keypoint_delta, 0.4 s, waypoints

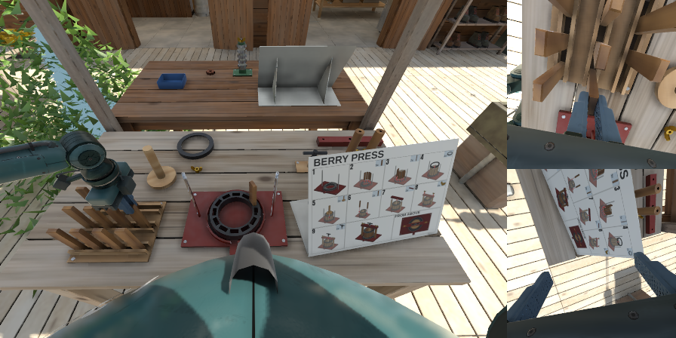R 459 237 230, -1 94 35, -7 -35 93, 110. L -333 491 298, 0 100 0, -1 0 100, 11. Base. Head 0 49. Camera 629, 0 75 66, 100 0 0

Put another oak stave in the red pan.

R500500500 L523441514501500489499500511 B500500500
